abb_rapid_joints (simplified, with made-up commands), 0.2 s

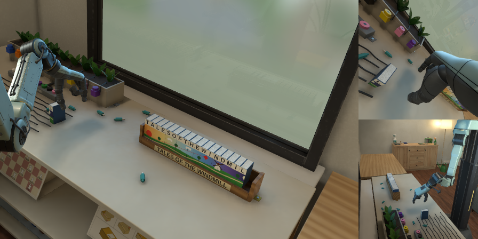R joints -38 15 105 -34 -96 26, 561 234 881, -1 -25 -97, 100 -6 1, 53, tips 19 7 149, 20 105 150, 8 53 89, -13 49 79. Torso joints 642. Base. Camera -246 -746 1591, 73 44 -52, 57 -81 12
MoveAbsJ [-38.0,14.7,104.7,-33.8,-95.7,25.9], v10, fine, tool0;
g_MoveTo 52.7;
Set_thumb [19.0,6.8,148.6];
Set_index [19.7,104.7,150.3];
Set_middle [8.1,52.6,89.3];
Set_ring [-13.3,48.6,79.2];
Set_torso [641.9];
Set_base [0.0,0.0,0.0];

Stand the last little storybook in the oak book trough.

MoveAbsJ [-43.3,17.7,99.6,-35.5,-96.7,30.9], v300, fine, tool0;
g_MoveTo 53.0;
Set_thumb [19.1,6.9,148.6];
Set_index [19.0,105.5,150.2];
Set_middle [8.1,52.5,88.9];
Set_ring [-13.3,48.7,79.3];
